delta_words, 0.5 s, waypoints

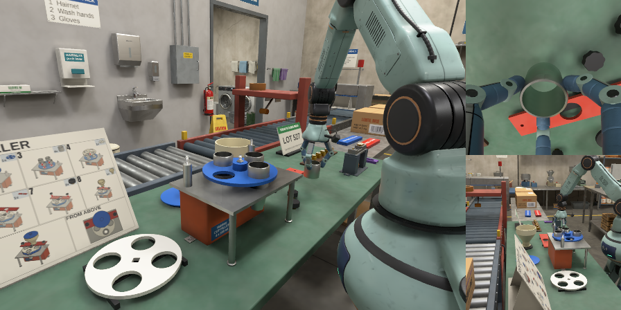R 299 314 925, 0 100 0, -100 0 6, 50, tips 0 -33 146, 29 17 146, -28 16 146. Base. Camera 426, 1 30 95, 100 -2 0

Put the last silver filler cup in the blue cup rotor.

R left 74 up 76 near 69 cw 2 close 14t500510496i487492495m512492496 B500500500
